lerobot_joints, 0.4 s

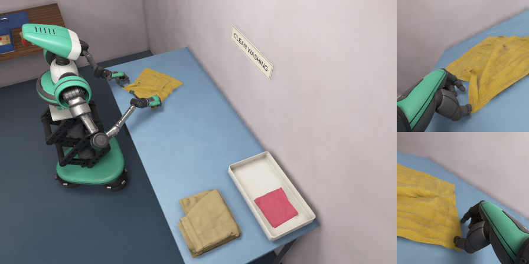R joints 15 49 -18 119 34 -46 32, 535 -192 823, 27 26 -93, 94 15 31, 20, tips 15 22 124, 15 71 125, 6 43 74, -10 40 66, -22 39 59. L joints 52 52 -80 141 -4 -91 101, 406 96 822, 30 -14 -94, -93 -26 -26, 19, tips 15 -23 124, 15 -71 126, 6 -43 74, -10 -40 66, -22 -39 60. Torso joints 206. Base. Camera 129 -1630 2320, 29 56 -77, 90 -43 2
{"right_j1.pos": 15.1, "right_j2.pos": 48.6, "right_j3.pos": -18.2, "right_j4.pos": 118.9, "right_j5.pos": 34.0, "right_j6.pos": -46.4, "right_j7.pos": 31.7, "right_grip.pos": 21, "right_thumb_x.pos": 15.0, "right_thumb_y.pos": 22.3, "right_thumb_z.pos": 124.2, "right_index_x.pos": 15.4, "right_index_y.pos": 70.9, "right_index_z.pos": 125.4, "right_middle_x.pos": 6.0, "right_middle_y.pos": 43.4, "right_middle_z.pos": 73.9, "right_ring_x.pos": -9.9, "right_ring_y.pos": 40.4, "right_ring_z.pos": 66.3, "right_little_x.pos": -21.7, "right_little_y.pos": 39.3, "right_little_z.pos": 59.2, "left_j1.pos": 51.8, "left_j2.pos": 52.5, "left_j3.pos": -80.5, "left_j4.pos": 141.3, "left_j5.pos": -4.1, "left_j6.pos": -90.9, "left_j7.pos": 101.2, "left_grip.pos": 20, "left_thumb_x.pos": 14.8, "left_thumb_y.pos": -22.7, "left_thumb_z.pos": 124.4, "left_index_x.pos": 15.3, "left_index_y.pos": -70.8, "left_index_z.pos": 125.8, "left_middle_x.pos": 6.4, "left_middle_y.pos": -43.4, "left_middle_z.pos": 73.8, "left_ring_x.pos": -9.9, "left_ring_y.pos": -40.1, "left_ring_z.pos": 66.2, "left_little_x.pos": -21.7, "left_little_y.pos": -39.1, "left_little_z.pos": 59.7, "t1.pos": 206.4, "forward.pos": 0.0, "left.pos": 0.0, "turn_left.pos": 0.0}

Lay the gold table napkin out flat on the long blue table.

{"right_j1.pos": 15.6, "right_j2.pos": 48.1, "right_j3.pos": -18.6, "right_j4.pos": 118.4, "right_j5.pos": 33.8, "right_j6.pos": -46.4, "right_j7.pos": 31.5, "right_grip.pos": 23, "right_thumb_x.pos": 14.0, "right_thumb_y.pos": 20.3, "right_thumb_z.pos": 124.3, "right_index_x.pos": 15.0, "right_index_y.pos": 70.9, "right_index_z.pos": 125.9, "right_middle_x.pos": 5.9, "right_middle_y.pos": 43.3, "right_middle_z.pos": 73.1, "right_ring_x.pos": -9.9, "right_ring_y.pos": 40.5, "right_ring_z.pos": 66.5, "right_little_x.pos": -21.5, "right_little_y.pos": 39.3, "right_little_z.pos": 58.5, "left_j1.pos": 51.7, "left_j2.pos": 52.7, "left_j3.pos": -80.6, "left_j4.pos": 141.1, "left_j5.pos": -4.2, "left_j6.pos": -90.5, "left_j7.pos": 101.1, "left_grip.pos": 26, "left_thumb_x.pos": 13.6, "left_thumb_y.pos": -17.7, "left_thumb_z.pos": 125.2, "left_index_x.pos": 15.2, "left_index_y.pos": -70.8, "left_index_z.pos": 125.8, "left_middle_x.pos": 6.3, "left_middle_y.pos": -43.4, "left_middle_z.pos": 73.3, "left_ring_x.pos": -9.9, "left_ring_y.pos": -40.1, "left_ring_z.pos": 66.3, "left_little_x.pos": -21.4, "left_little_y.pos": -39.1, "left_little_z.pos": 59.4, "t1.pos": 206.2, "forward.pos": -0.1, "left.pos": 0.0, "turn_left.pos": 0.0}
